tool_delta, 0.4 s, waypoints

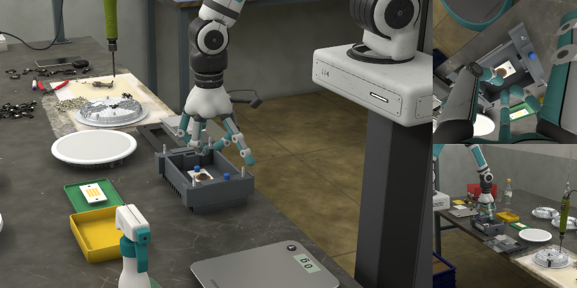R -16 615 1403, 0 100 -1, -89 0 -45, 19, tips 0 -17 133, 112 -37 129, 10 14 133, -10 14 133, -112 -37 129. Camera 716, 0 39 92, 100 0 0

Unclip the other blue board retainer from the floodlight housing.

R445504509500499441501t500500500i500501500m500500500r500500500l500500501
